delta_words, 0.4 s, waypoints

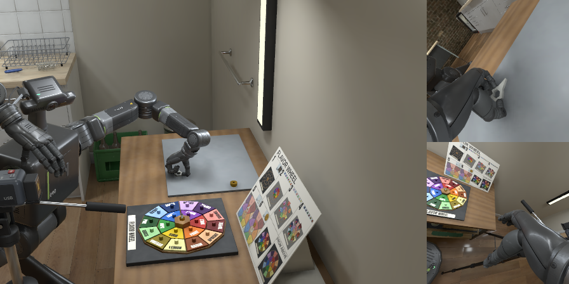R -461 604 1131, -1 100 1, 96 1 -27, 96, tips 15 -12 123, 21 106 124, 4 106 125, -13 107 122, -28 104 102. L -158 992 1761, 0 100 0, 93 0 -37, 16, tips 17 -24 106, 17 -68 107, 6 -44 72, -10 -41 64, -21 -39 58. Base. Camera 997, -1 43 90, 100 1 0

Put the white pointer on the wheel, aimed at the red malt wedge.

R right 0 tipaway 0t500500500 L up 8 tipaway 0 close 15t501495499i501505499m500500496r500500496l501500496 B500500500
